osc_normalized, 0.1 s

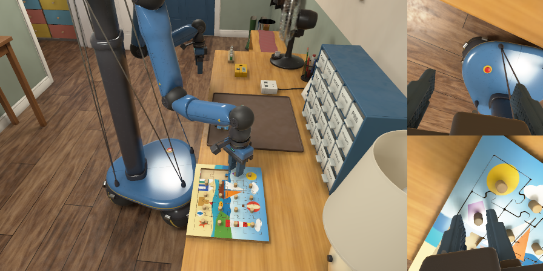R 330 -534 41, 0 -1 -100, 49 -87 1, 28. L 290 250 53, 0 0 -100, 0 -100 0, 94. Base. Camera 131 -1174 750, 10 76 -64, 99 -13 0

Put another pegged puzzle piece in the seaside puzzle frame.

[0.003, 0.088, 0.013, 0.006, -0.002, -0.065, 0.41, 0.000, 0.000, 0.000, 0.000, 0.000, 0.000, -1.00, 0.000, 0.000, 0.000]
